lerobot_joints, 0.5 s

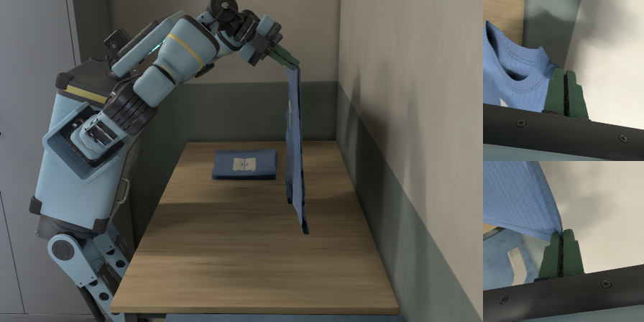R joints 148 50 -84 81 80 -82 -58, 602 -359 613, 81 0 -59, 59 -2 81, 3. L joints 129 47 -72 90 72 -87 -51, 621 300 508, 73 -1 -69, 69 -1 73, 3. Torso joints 458. Base. Camera 529 -1630 831, -4 94 -34, 100 3 -3
{"right_j1.pos": 147.6, "right_j2.pos": 50.1, "right_j3.pos": -83.9, "right_j4.pos": 80.6, "right_j5.pos": 80.5, "right_j6.pos": -81.9, "right_j7.pos": -58.3, "right_grip.pos": 3, "left_j1.pos": 128.8, "left_j2.pos": 47.2, "left_j3.pos": -71.7, "left_j4.pos": 89.7, "left_j5.pos": 71.7, "left_j6.pos": -86.7, "left_j7.pos": -50.8, "left_grip.pos": 2, "t1.pos": 457.8, "forward.pos": 0.0, "left.pos": 0.0, "turn_left.pos": 0.0}

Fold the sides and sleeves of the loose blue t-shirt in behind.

{"right_j1.pos": 147.5, "right_j2.pos": 54.7, "right_j3.pos": -83.4, "right_j4.pos": 89.2, "right_j5.pos": 82.9, "right_j6.pos": -86.6, "right_j7.pos": -54.6, "right_grip.pos": 1, "left_j1.pos": 128.9, "left_j2.pos": 50.5, "left_j3.pos": -72.9, "left_j4.pos": 96.3, "left_j5.pos": 76.3, "left_j6.pos": -90.6, "left_j7.pos": -47.2, "left_grip.pos": 2, "t1.pos": 458.2, "forward.pos": 0.2, "left.pos": 0.0, "turn_left.pos": 0.0}
